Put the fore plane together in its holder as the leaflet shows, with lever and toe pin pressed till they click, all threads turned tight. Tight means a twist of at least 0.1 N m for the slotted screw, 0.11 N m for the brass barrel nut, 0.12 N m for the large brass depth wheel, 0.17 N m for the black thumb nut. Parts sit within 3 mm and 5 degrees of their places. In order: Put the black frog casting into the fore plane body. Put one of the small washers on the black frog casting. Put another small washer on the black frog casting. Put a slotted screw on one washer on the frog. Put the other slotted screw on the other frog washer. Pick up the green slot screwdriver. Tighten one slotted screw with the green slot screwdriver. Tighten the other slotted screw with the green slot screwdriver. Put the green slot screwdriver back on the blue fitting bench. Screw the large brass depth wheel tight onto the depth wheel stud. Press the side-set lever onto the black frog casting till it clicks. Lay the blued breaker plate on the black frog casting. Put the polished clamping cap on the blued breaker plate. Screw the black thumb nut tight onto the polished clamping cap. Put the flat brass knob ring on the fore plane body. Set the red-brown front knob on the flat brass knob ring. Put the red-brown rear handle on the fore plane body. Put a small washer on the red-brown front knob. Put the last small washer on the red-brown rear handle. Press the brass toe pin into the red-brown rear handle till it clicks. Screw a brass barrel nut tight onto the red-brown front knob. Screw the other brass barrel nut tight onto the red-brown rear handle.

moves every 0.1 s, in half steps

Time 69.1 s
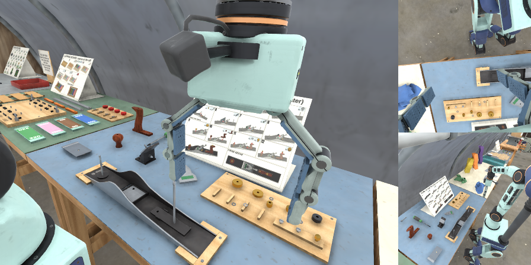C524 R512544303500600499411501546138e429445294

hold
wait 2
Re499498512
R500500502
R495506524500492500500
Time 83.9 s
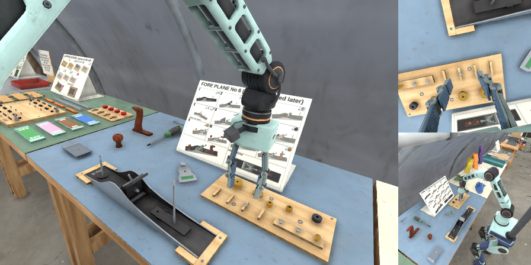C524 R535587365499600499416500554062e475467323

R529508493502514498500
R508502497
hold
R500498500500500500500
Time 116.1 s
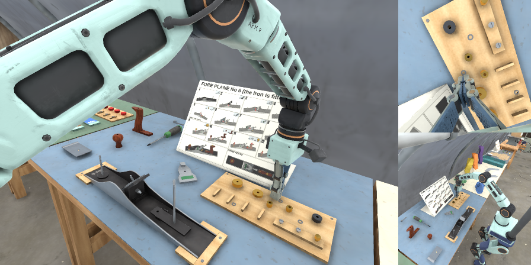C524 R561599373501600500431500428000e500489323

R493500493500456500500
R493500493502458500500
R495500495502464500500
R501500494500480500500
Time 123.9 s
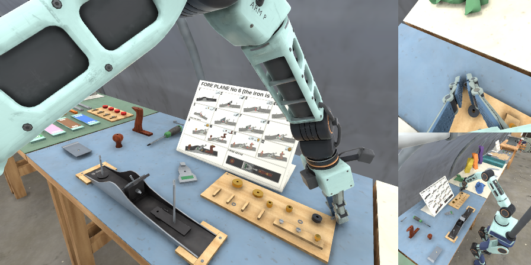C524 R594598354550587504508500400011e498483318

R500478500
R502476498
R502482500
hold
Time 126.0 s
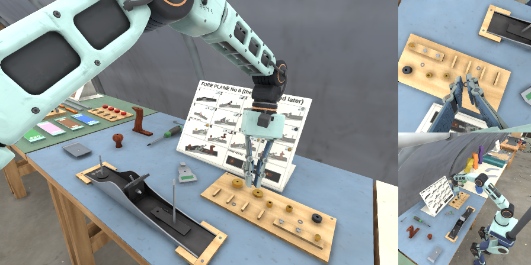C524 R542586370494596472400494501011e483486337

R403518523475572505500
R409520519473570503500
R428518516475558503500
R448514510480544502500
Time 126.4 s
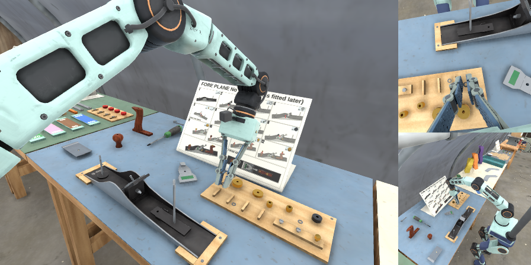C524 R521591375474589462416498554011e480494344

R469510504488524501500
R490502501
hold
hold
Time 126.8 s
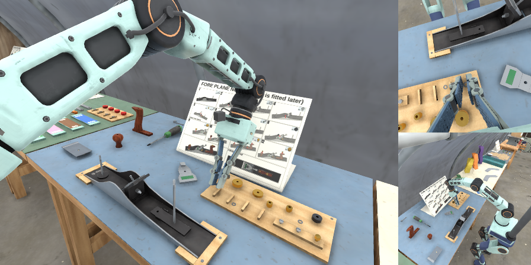C524 R518591375471588461420500559011e480496346

R498514504
R495526507
R495524505
R498514502500502500500
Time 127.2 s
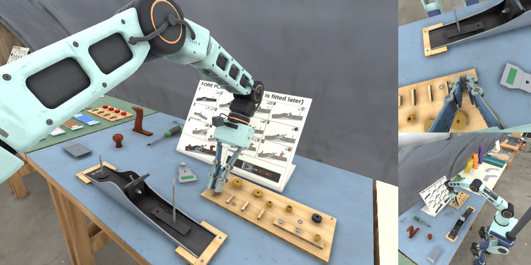C524 R518595376471587461420500559011e480498347

R500510500
R500508500
R500508500
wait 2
R500500500
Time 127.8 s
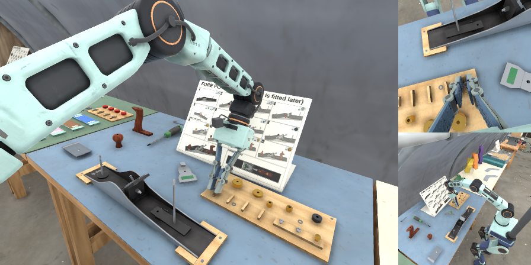C524 R518596376471588461420500560011e480499347

hold
hold
hold
R500502500500500500507
hold
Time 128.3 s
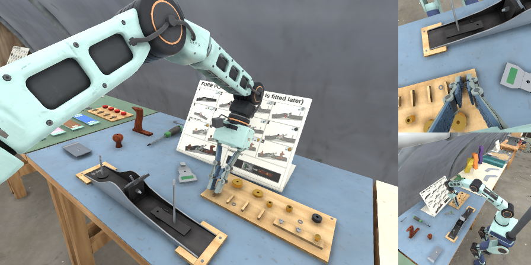C524 R518596376471588461420500560011e480499347

hold
hold
hold
hold
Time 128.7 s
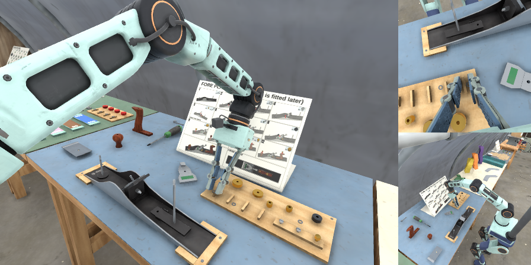C524 R518596376471588461420500560018e480499347

R500480502502500498482
R500464504507500495500
R501470512526500481500
R502490520544500467500
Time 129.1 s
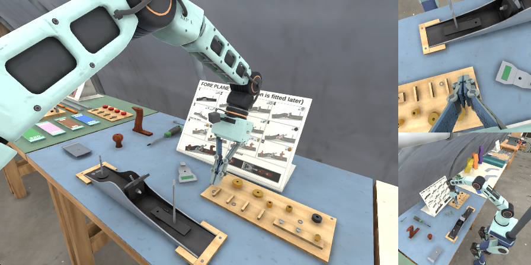C524 R518591378480595474420499560000e476489344

R499494522549500464500
R502496520542500467500
R502498514527500477500
hold
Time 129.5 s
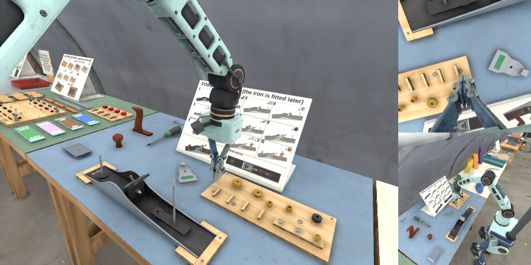C524 R518591382499600500420500560000e465470333

hold
hold
R488514484
R476526467
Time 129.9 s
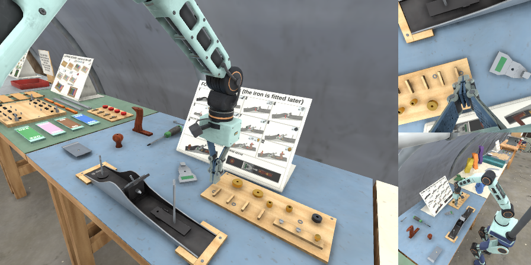C524 R517592380500600500420500559000e465470332

R472528464
R477526471
R488524482
R497520494
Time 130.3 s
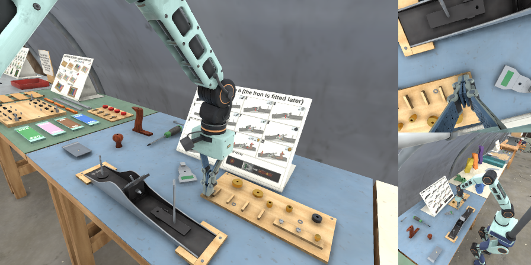C524 R512598374500600500420500559000e464468331

R503512504
R507504509
R510502513
R514502518
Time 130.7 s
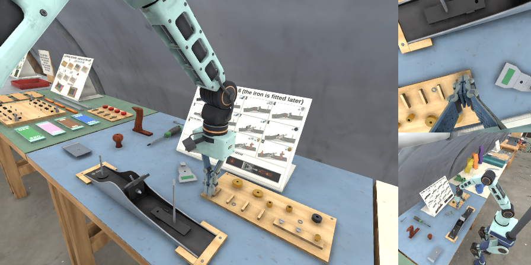C524 R514599376500600500420500559000e465470332

R517502522
R517502524
R517502522
R517502522
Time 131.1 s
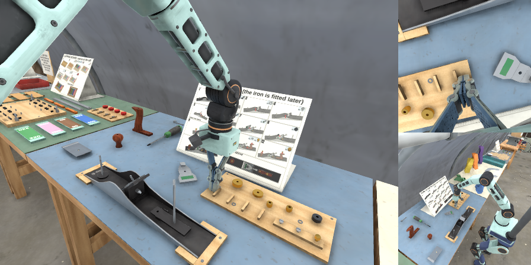C524 R517599381500600500420500559000e467473335

R517502524
R517502524
R515502522
R516502520
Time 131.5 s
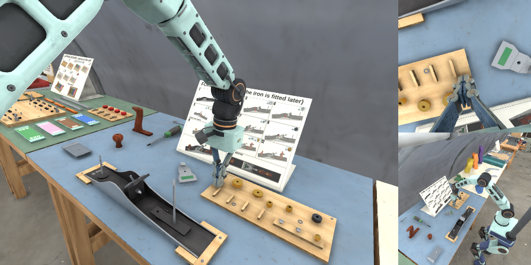C524 R521599386500600500420500560000e469477337

R510502513
R503502506
hold
hold
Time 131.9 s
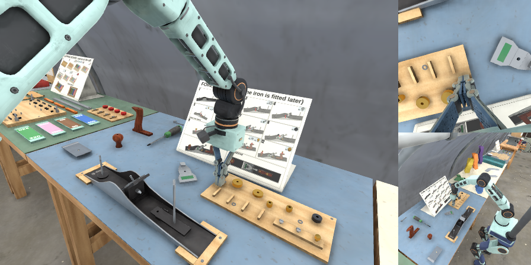C524 R522599387500600500420500560000e470478338

hold
R498490500
R500480502
R515482510500510500500
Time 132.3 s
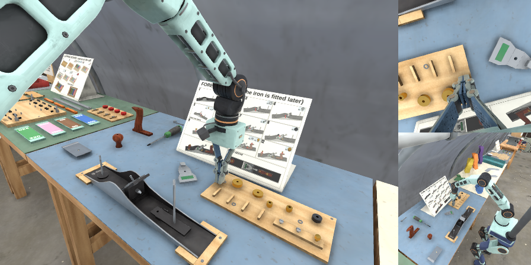C524 R522597388500600500420500560000e469477338

R530490520500522500500
R539496527500530500500
R537498527500530500500
R524500517500518500500
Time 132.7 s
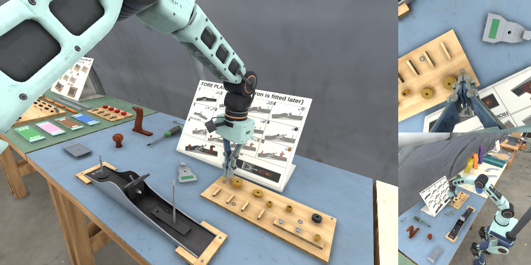C524 R530596393500600500434500575000e472483341

hold
hold
hold
R500508500
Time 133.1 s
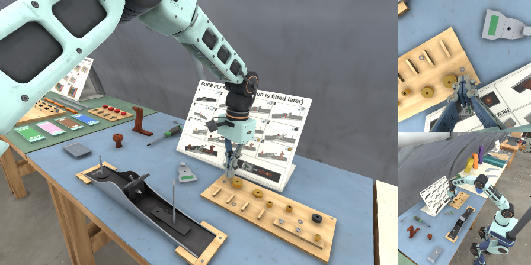C524 R530596393500600500435500576000e473483341

R500514500
R500518500e499508508
R500516500e497508508
R496510498
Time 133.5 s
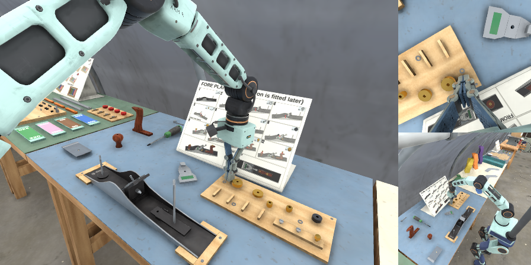C524 R530599393500600500435500576000e473485343

R491504493
R484502486
R478502481
R473502477
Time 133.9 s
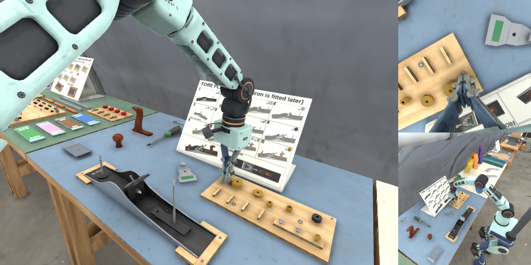C524 R527599391500600500435500576000e471482342

R467502474
R467502472
R471502474
R482502486
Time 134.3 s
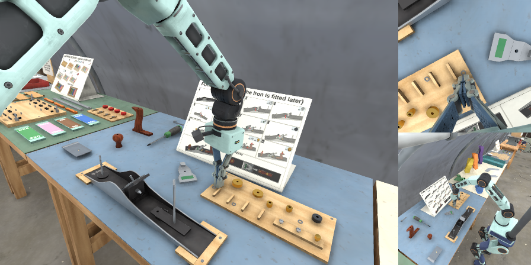C524 R520599384500600500435500576000e467477338

R493502495
hold
hold
hold
R502500500
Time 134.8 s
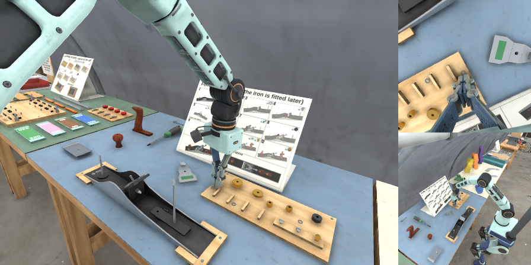C524 R520599384500600500434500576000e467476338

R500500502500498500500
hold
R494502499502498500500
R489502493
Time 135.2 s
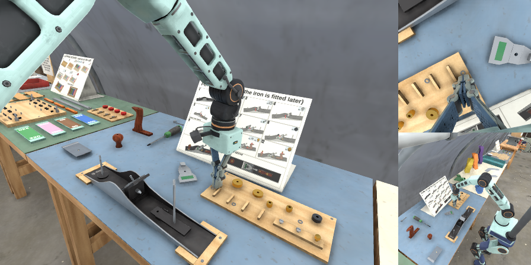C524 R519599384500600501433500575000e466476338

R482502486
R478502481
R476502479
R478502481
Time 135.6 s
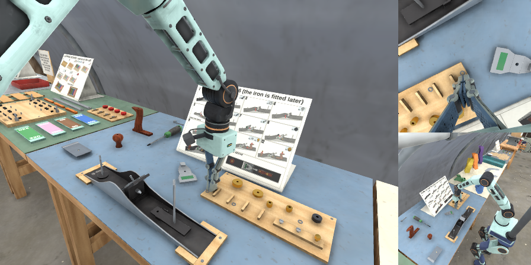C524 R514599380500600501433499575000e464472335

R487502488
hold
hold
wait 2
R500500500
